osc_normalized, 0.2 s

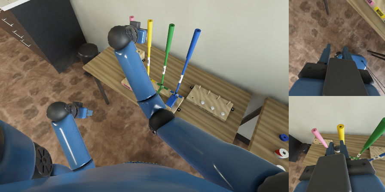R 675 86 475, 86 -21 -47, -23 -97 0, 21. L 378 350 188, 41 0 -91, 0 -100 0, 40. Base. Camera 98 8 872, 52 6 -85, 11 -99 0

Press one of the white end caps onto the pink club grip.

[0.249, 0.170, 0.156, 0.001, -0.002, -0.021, 1.00, 0.000, 0.000, 0.000, 0.000, 0.000, 0.000, 0.15, 0.000, 0.000, 0.000]
